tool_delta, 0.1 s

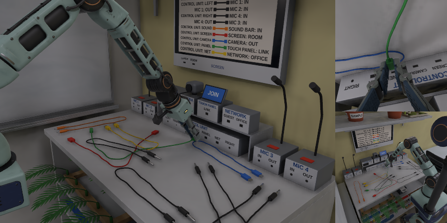R 100 438 1033, 45 82 35, -63 1 78, 14. Base. Camera 1309, 0 32 95, 100 0 0

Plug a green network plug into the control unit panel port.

R498500513500499500487 B500500500
